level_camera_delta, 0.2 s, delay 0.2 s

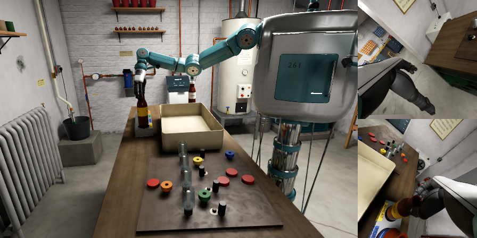R -200 240 1029, 0 100 0, -18 0 -98, 26, tips 15 27 124, 24 68 125, 7 67 125. L 508 193 475, 0 100 0, 37 0 93, 96, tips 15 12 123, 21 -106 124, 4 -106 125. Base. Camera 453, -1 34 94, 100 1 0

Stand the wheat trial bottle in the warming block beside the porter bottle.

R500515500500500500485t501515496i499493498m500494498 L500500500 B500500500
